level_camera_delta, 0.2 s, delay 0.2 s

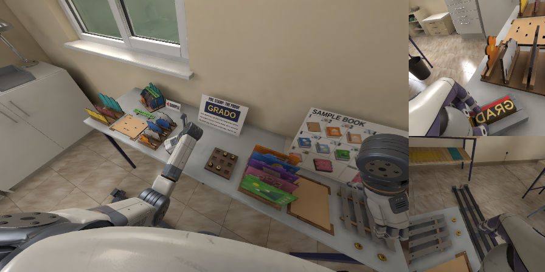R 467 420 97, 31 92 25, 34 14 -93, 96, tips 15 -12 123, 21 106 124, 4 106 125, -13 107 122, -28 104 102. L -176 630 447, -10 94 33, 95 0 31, 8, tips 16 -30 124, 16 -62 125, 6 -44 74, -10 -40 66, -21 -39 59. Base. Head 10 50. Camera 1427, 0 77 64, 100 0 0

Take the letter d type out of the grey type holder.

R500500500 L500498500500500500492t501485495i502516495m500500495r500500495l502500495 B500500500 E499500
